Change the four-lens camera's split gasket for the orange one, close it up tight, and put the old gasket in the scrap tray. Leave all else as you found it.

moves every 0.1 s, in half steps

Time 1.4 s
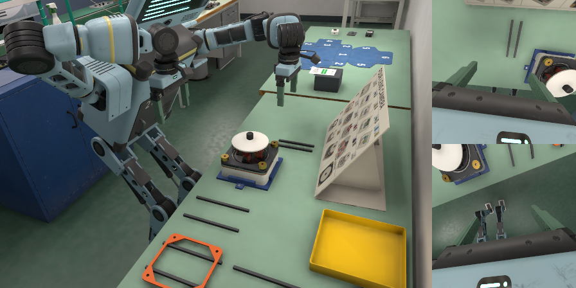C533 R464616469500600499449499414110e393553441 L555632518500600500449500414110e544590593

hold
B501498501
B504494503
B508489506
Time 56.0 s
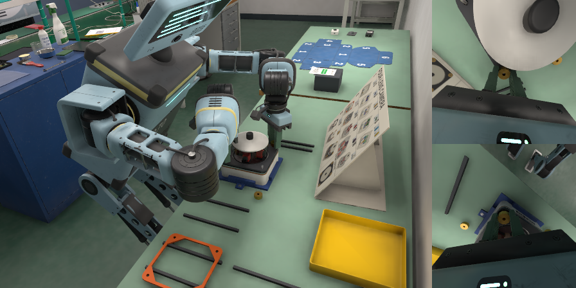C533 R499658469500600500449500586023e484612394 L540657484500600500447500585024e547615560

R501500503500384500500e502498501 L500500500502384501500
R501500503500384500500 L500500500502384501500
R501500503502382501500 L500500500500382500500
R501500503502382501500e500500500 L500500500500384500500e499500497
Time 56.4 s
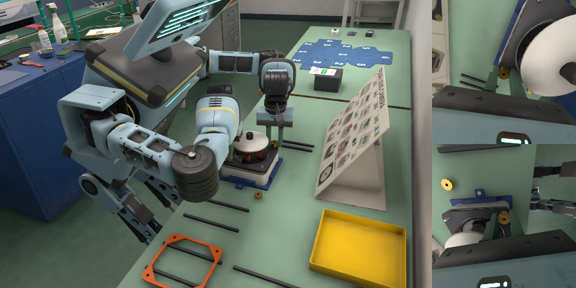C533 R499658469500600500401500515023e485612394 L540657484500600500401500513024e547617560

R501500503502384501500 L500500500500384500500
R499500504502384501500 L500500500500382500500
R499500504502384501500 L500500500500382500500
R498500503502382501500e500498500 L500500500500384500500e500502500
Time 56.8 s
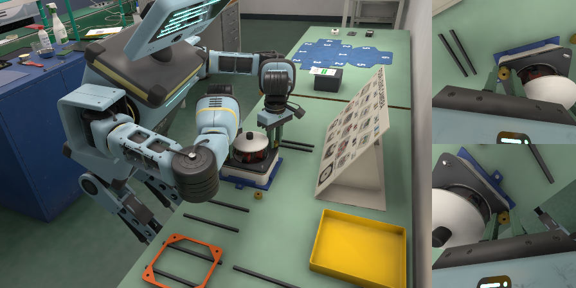C533 R499658469500600500425500434023e485613394 L540657484501600500427500432024e546618559

R498500503502382501500 L500500500500384500500
R498500503502384501500 L500500500500384500500
R498500503502382501500 L500500500500382500500e499502497
R499500502502382501500 L500500500500384500500
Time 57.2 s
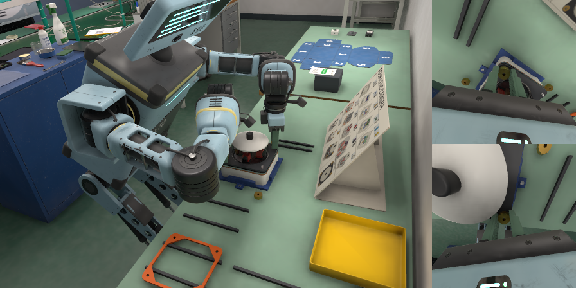C533 R499658469501600500503500400023e485613394 L540657484501600500506500400024e546619559

R499500502502384501500e501498503 L500500500500384500500
R499500502502384501500 L500500500500384500500
R499500502502384501510 L500500500500384500510
R499500502502418501504 L500500500500418500504
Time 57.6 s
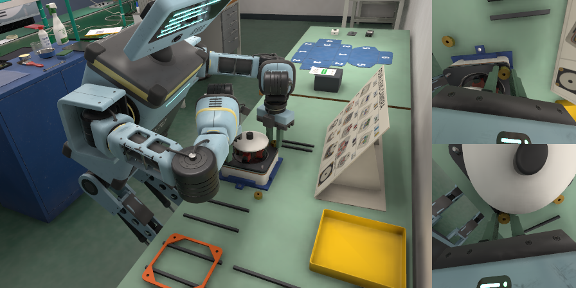C533 R499658469501600500579499439026e485613394 L540657484500600500580500440031e546621559

R499500502500466500505 L500500500499466502500e501496503
R500498500504524493500 L500498500495524508500e504474512
R498496499511572483500 L500494500489572517503
R498494499513598484500 L500492500486598517500
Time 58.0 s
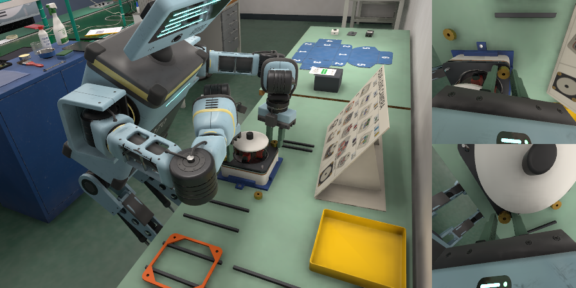C533 R499658469507600503572497431031e483614392 L540656484494600497573502432031e546618561

R500496500512608493500e493498493 L500498500488608507500e501500506
R500500500513612502500 L502500501487612498500
R500500500514614504500 L500500500486612496500
R500500500513614506500 L500500500486614496500
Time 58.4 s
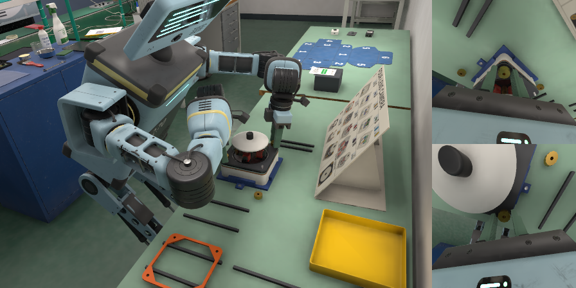C533 R498657469512599505497505400031e482615391 L541656484489599495500495400031e546619562

R500500500511614505500 L500500500487614494500
R500500500511612505500 L500500500487612494500e501496498
R500500500514612504500 L500500500487614494500
R500500500514614504500e498506499 L500500500489614495500
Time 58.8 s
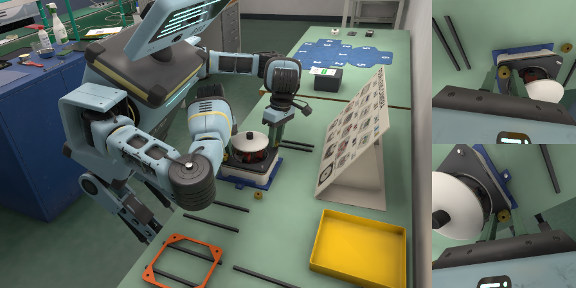C533 R499657469512599504423512437031e482617392 L541656484489599495424489436031e546619562

R500500500513614506500 L500500500488612497500
R500500500513612506500 L500500500486612496500
R500500500511612505500 L500500500486612496500
R500500500511614505500 L500500500487614494500e501498503
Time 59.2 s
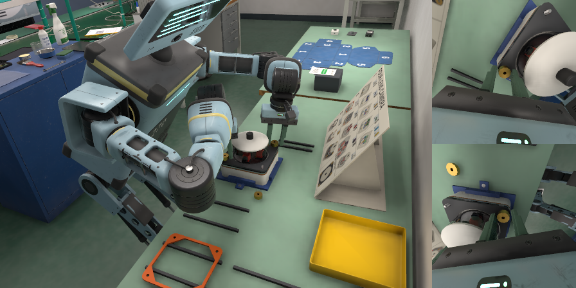C533 R499657469511599504402510518031e482619392 L541656484489599496402489516031e546620561

R500500500512612503500 L500500500487614494500
R500500500512612503500 L500500500486614496500
R500500500514612504500 L500500500488612497500e500498500
R500500500514614504500 L500500500486612496500
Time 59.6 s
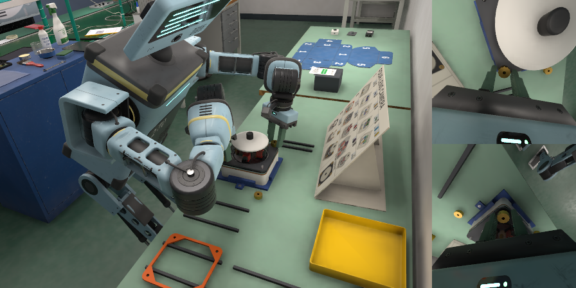C533 R499657469512599505449502586031e482622393 L541656484488599496448497585031e546619561

R501500498511614505500 L500500500486614496500
R500504500507614512496e508474503 L500504500492614490497
R500506500500612522500e514440504 L500506500500612478500e502484487
R500504500497586522500 L500506500501586477500
